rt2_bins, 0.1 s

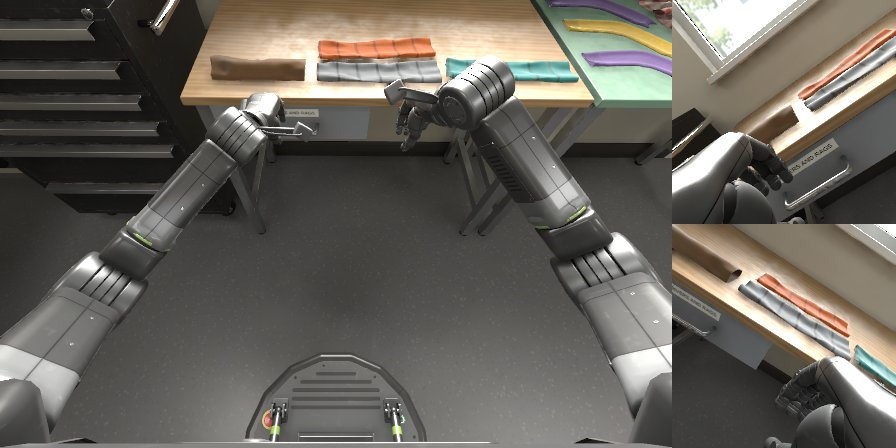R 597 -140 830, 5 15 -99, 100 2 6, 28, tips 15 25 124, 21 68 125, 4 69 125, -12 69 122, -28 71 109. L 660 129 796, 40 -6 -92, -92 0 -40, 35, tips 14 -22 124, 21 -72 125, 4 -72 125, -13 -73 122, -28 -74 109. Base. Head 0 52. Camera 133 0 1270, 50 0 -86, 0 -100 0

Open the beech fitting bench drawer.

0 128 128 128 128 128 128 180 128 128 128 128 128 128 128 128 128 128 128 128 128 128 128 135 127 123 130 117 130 162 128 128 128 128 128 128 128 128 128 128 128 128 128 128 128 128 128 128 128 128
